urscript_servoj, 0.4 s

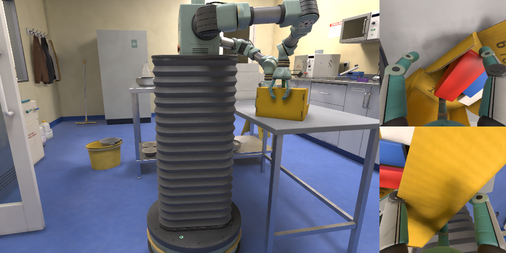R joints 96 8 -116 94 -105 80 9, 457 -6 919, -5 -5 -100, -64 -77 7, 46, tips 0 -37 147, 23 16 147, -23 16 147. L joints 84 32 -112 103 -124 79 93, 463 153 846, 0 0 -100, 75 66 0, 135, tips 0 83 146, 53 -31 150, -71 -42 145. Torso joints 422. Base. Camera -108 -1169 1071, 7 97 -25, 100 -8 -1
servoj([1.6788, 0.1462, -2.0205, 1.6423, -1.8383, 1.4001, 0.1552]) # right
rq_move(172) # right
set_thumb([0.000, -0.037, 0.147]) # right
set_index([0.023, 0.016, 0.147]) # right
set_middle([-0.023, 0.016, 0.147]) # right
servoj([1.4584, 0.5633, -1.9479, 1.7971, -2.1723, 1.3823, 1.6289]) # left
rq_move(12) # left
set_thumb([0.000, 0.083, 0.146]) # left
set_index([0.053, -0.031, 0.150]) # left
set_middle([-0.071, -0.042, 0.145]) # left
set_torso([0.422])
set_base([0.000, 0.000, 0.0000])

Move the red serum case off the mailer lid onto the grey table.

servoj([1.6774, 0.1481, -2.0197, 1.6433, -1.8401, 1.3971, 0.1575]) # right
rq_move(179) # right
set_thumb([0.000, -0.035, 0.147]) # right
set_index([0.022, 0.013, 0.146]) # right
set_middle([-0.023, 0.013, 0.146]) # right
servoj([1.5826, 0.6090, -1.9167, 1.8340, -2.0808, 1.4698, 1.5399]) # left
rq_move(38) # left
set_thumb([0.002, 0.072, 0.150]) # left
set_index([0.055, -0.032, 0.151]) # left
set_middle([-0.060, -0.027, 0.149]) # left
